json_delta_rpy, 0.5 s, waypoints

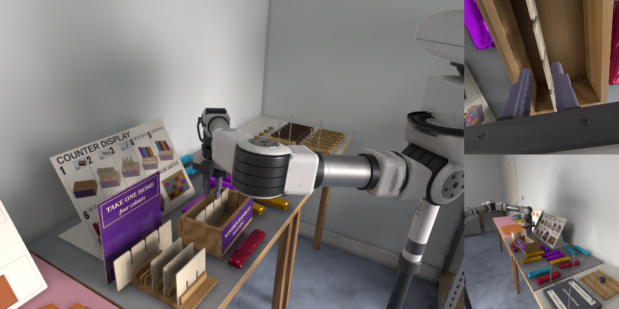R 689 -256 130, 3 2 -100, -90 44 -1, 24. Base. Camera 641 597 633, -1 -91 -40, -100 -1 3

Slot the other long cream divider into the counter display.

{"arm": {"position": {"x": 95.6, "y": 73.3, "z": 25.3}, "rotation": {"roll": 25.9, "pitch": -11.8, "yaw": -6.7}}, "base": {"forward": 0.0, "left": -0.1, "turn_left": 0.0}}
